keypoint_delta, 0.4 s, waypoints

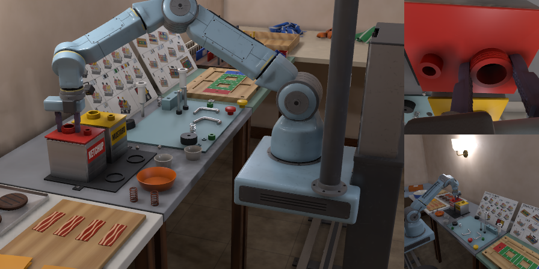R -357 554 1408, -1 100 1, -100 -1 9, 39. Base. Camera 688, 0 38 93, 100 1 0

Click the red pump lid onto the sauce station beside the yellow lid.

R500516500461499503539500497 B500500500
